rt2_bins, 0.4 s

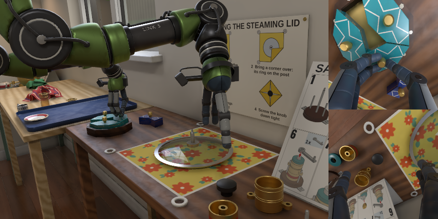R 598 -220 147, 0 0 -100, 18 98 0, 126, tips 0 -75 146, 12 74 147, -12 74 147. L 439 340 64, -2 -3 -100, 61 79 -3, 5, tips 0 12 145, 12 -12 146, -12 -9 146. Base. Camera 348 -803 368, 22 94 -26, 97 -24 -7

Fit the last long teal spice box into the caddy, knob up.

0 128 128 128 128 128 128 0 128 128 128 128 128 128 128 128 128 128 127 126 128 128 128 255 128 134 130 128 123 130 128 124 130 128 128 128
